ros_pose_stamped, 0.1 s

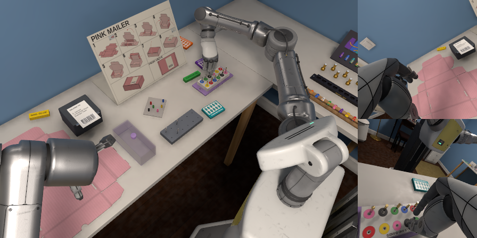R 540 -528 62, -7 3 -100, -63 78 6, 4, tips 16 36 135, 17 65 136, 7 47 77, -11 44 69. L 509 281 334, 0 0 -100, -100 0 0, 104, tips 9 10 133, 25 -112 135, 6 -113 135, -11 -113 131. Camera 143 417 977, 30 -54 -78, -82 -56 7
right_pose: {position: {x: 0.5396, y: -0.5285, z: 0.0615}, orientation: {x: 0.334, y: -0.942, z: -0.024, w: 0.027}}
right_gripper: {position: 0.0038}
right_thumb: {thumb_x: 0.0161, thumb_y: 0.0358, thumb_z: 0.1346}
right_index: {index_x: 0.0167, index_y: 0.0651, index_z: 0.1358}
right_middle: {middle_x: 0.0069, middle_y: 0.0465, middle_z: 0.0767}
right_ring: {ring_x: -0.0106, ring_y: 0.0440, ring_z: 0.0691}
left_pose: {position: {x: 0.5093, y: 0.2808, z: 0.3344}, orientation: {x: 0.707, y: -0.707, z: -0.001, w: 0.000}}
left_gripper: {position: 0.1037}
left_thumb: {thumb_x: 0.0088, thumb_y: 0.0099, thumb_z: 0.1331}
left_index: {index_x: 0.0249, index_y: -0.1125, index_z: 0.1348}
left_middle: {middle_x: 0.0065, middle_y: -0.1126, middle_z: 0.1353}
left_ring: {ring_x: -0.0114, ring_y: -0.1132, ring_z: 0.1313}

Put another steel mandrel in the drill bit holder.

right_pose: {position: {x: 0.5380, y: -0.5145, z: 0.0883}, orientation: {x: 0.343, y: -0.939, z: -0.024, w: 0.027}}
right_gripper: {position: 0.0039}
right_thumb: {thumb_x: 0.0160, thumb_y: 0.0363, thumb_z: 0.1346}
right_index: {index_x: 0.0165, index_y: 0.0653, index_z: 0.1358}
right_middle: {middle_x: 0.0069, middle_y: 0.0461, middle_z: 0.0780}
right_ring: {ring_x: -0.0106, ring_y: 0.0435, ring_z: 0.0705}
left_pose: {position: {x: 0.5091, y: 0.2810, z: 0.3345}, orientation: {x: 0.707, y: -0.707, z: -0.001, w: 0.000}}
